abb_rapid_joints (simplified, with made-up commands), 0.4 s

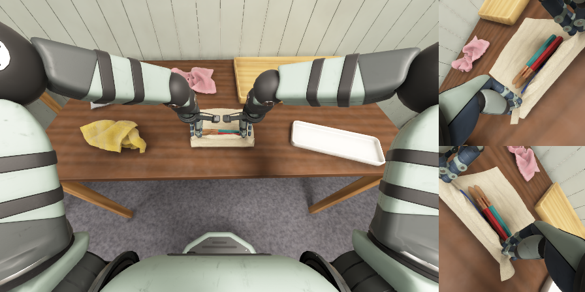R joints 133 16 50 105 51 -10 -7, 497 -86 66, -25 -1 -97, 97 5 -25, 0, tips 12 36 105, 19 43 106, 4 43 106, -10 38 103. L joints 138 8 40 105 39 -15 -1, 496 76 64, -27 1 -96, -96 6 27, 0, tips 11 -39 104, 18 -40 105, 4 -42 106, -11 -38 102. Torso joints 602. Base. Head 0 55. Camera 127 0 524, 57 0 -82, 0 -100 0
T_ROB_R: MoveAbsJ [132.6,16.1,49.9,105.2,51.1,-10.4,-6.6], v10, fine, tool0;
T_ROB_R: g_MoveTo 0.0;
T_ROB_R: Set_thumb [12.2,35.9,105.3];
T_ROB_R: Set_index [19.2,42.9,105.8];
T_ROB_R: Set_middle [3.7,42.6,106.0];
T_ROB_R: Set_ring [-10.2,38.2,102.5];
T_ROB_L: MoveAbsJ [138.3,8.5,39.6,105.3,38.5,-14.8,-1.1], v10, fine, tool0;
T_ROB_L: g_MoveTo 0.0;
T_ROB_L: Set_thumb [11.4,-38.9,103.7];
T_ROB_L: Set_index [18.1,-39.6,104.7];
T_ROB_L: Set_middle [3.7,-42.1,106.2];
T_ROB_L: Set_ring [-10.7,-38.0,102.4];
Set_torso [602.0];
Set_base [0.0,0.0,0.0];
Set_head [0.0,55.1];

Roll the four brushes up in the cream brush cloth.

T_ROB_R: MoveAbsJ [131.3,14.5,49.1,100.3,51.1,-14.5,-9.7], v50, fine, tool0;
T_ROB_R: Set_thumb [16.8,66.2,88.8];
T_ROB_R: Set_index [15.2,24.5,96.6];
T_ROB_R: Set_middle [4.2,32.0,100.1];
T_ROB_L: MoveAbsJ [136.7,7.2,38.9,100.6,38.4,-19.2,-3.7], v50, fine, tool0;
T_ROB_L: Set_thumb [16.5,-64.6,89.7];
T_ROB_L: Set_index [15.3,-23.1,96.2];
T_ROB_L: Set_middle [4.1,-31.7,99.9];
T_ROB_L: Set_ring [-10.7,-37.9,102.4];
Set_base [0.0,-0.1,0.0];
